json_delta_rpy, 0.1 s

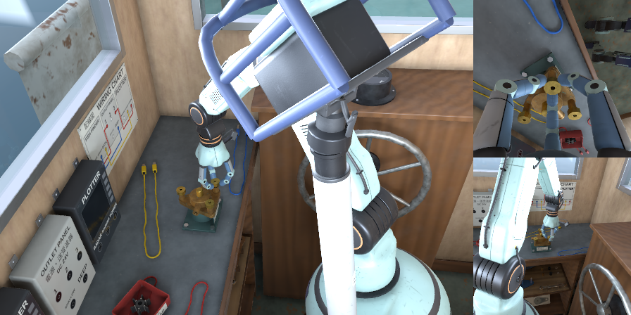R 416 -64 105, 0 1 -100, -80 60 1, 21, tips 0 -18 146, 16 9 146, -16 10 146. Base. Camera -201 651 1010, 45 -60 -66, -83 -56 -5

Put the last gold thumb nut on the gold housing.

{"arm": {"position": {"x": -0.6, "y": 0.1, "z": 0.0}, "rotation": {"roll": 0.0, "pitch": 0.1, "yaw": -12.0}, "grip": 0.04, "middle": {"middle_x": 1.4, "middle_y": -1.2, "middle_z": -0.3}}}
